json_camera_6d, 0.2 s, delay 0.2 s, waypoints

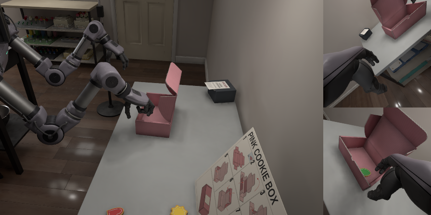R -96 26 1034, -3 81 59, 94 -18 30, 65, tips 15 7 124, 24 87 125, 5 87 125, -11 40 66, -27 38 59. L -245 -226 1370, -2 83 56, -97 -14 18, 70, tips 15 -4 124, 24 -89 125, 5 -89 125, -11 -40 66, -27 -38 59. Base. Camera 1506, 2 -83 -56
{"right": {"position": [-0.096, 0.026, 1.034], "rotation": [-0.345, -0.565, 0.750, 0.938, -0.180, 0.296], "gripper": 0.065, "thumb": [0.015, 0.007, 0.124], "index": [0.024, 0.087, 0.125], "middle": [0.005, 0.087, 0.125], "ring": [-0.011, 0.040, 0.066], "little": [-0.027, 0.038, 0.059]}, "left": {"position": [-0.245, -0.226, 1.370], "rotation": [-0.225, 0.541, -0.810, -0.974, -0.141, 0.176], "gripper": 0.070, "thumb": [0.015, -0.004, 0.124], "index": [0.024, -0.089, 0.125], "middle": [0.005, -0.089, 0.125], "ring": [-0.011, -0.040, 0.066], "little": [-0.027, -0.038, 0.059]}, "base": [0.000, 0.000, 0.000]}

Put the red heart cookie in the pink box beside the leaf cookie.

{"right": {"position": [-0.105, 0.045, 1.013], "rotation": [-0.201, -0.602, 0.773, 0.978, -0.084, 0.189], "gripper": 0.065, "thumb": [0.015, 0.007, 0.124], "index": [0.024, 0.087, 0.125], "middle": [0.005, 0.087, 0.125], "ring": [-0.011, 0.040, 0.066], "little": [-0.027, 0.038, 0.059]}, "left": {"position": [-0.245, -0.226, 1.370], "rotation": [-0.220, 0.541, -0.812, -0.976, -0.132, 0.176], "gripper": 0.070, "thumb": [0.015, -0.004, 0.124], "index": [0.024, -0.089, 0.125], "middle": [0.005, -0.089, 0.125], "ring": [-0.011, -0.040, 0.066], "little": [-0.027, -0.038, 0.059]}, "base": [0.000, 0.000, 0.000]}
